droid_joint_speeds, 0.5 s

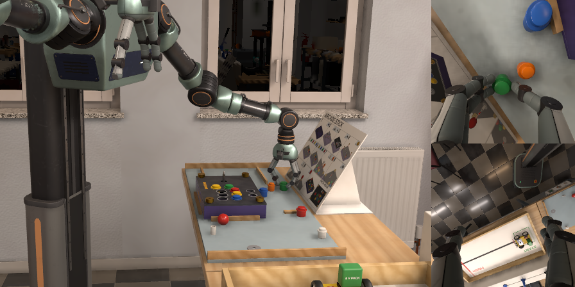R joints 28 97 125 -67 109 127, 330 -399 534, 0 0 -100, 0 100 0, 126, tips 0 -75 146, 12 74 147, -12 74 147. L joints 16 40 50 40 -75 -31, 431 585 38, 0 0 -100, -99 10 0, 26, tips 0 22 145, 12 -21 146, -12 -22 146. Torso joints 906. Base. Camera 802 -1376 649, -30 93 -23, 95 31 2

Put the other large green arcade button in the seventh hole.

[0.02, -0.04, 0.00, -0.01, 0.04, 0.02, 0.00, 0.000, 0.000, 0.000, 0.000, 0.000, 0.000, 0.000, 0.000, 0.000, -0.41, 0.20, 0.76, 0.22, -0.23, 0.54, 0.91, 0.000, -0.003, 0.000, 0.000, 0.002, 0.000, 0.000, 0.002, 0.000, 0.000, 0.000, 0.000, 0.000]
